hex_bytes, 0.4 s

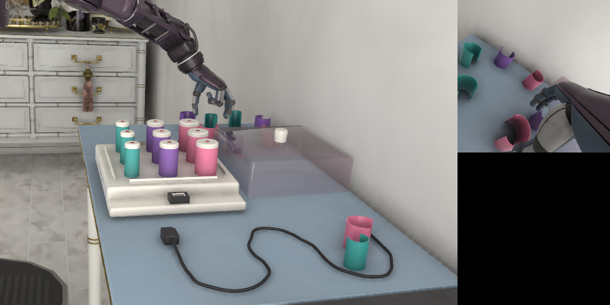R -20 339 1396, 0 100 0, 100 0 1, 59, tips 13 3 105, 20 75 106, 5 76 105, -8 34 55, -18 33 50. Base. Camera 418, 2 30 95, 100 -7 0

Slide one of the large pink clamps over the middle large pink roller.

8007F78978008008005237FF8257F37FF7DA7F38017BF801800800800800800800800800800
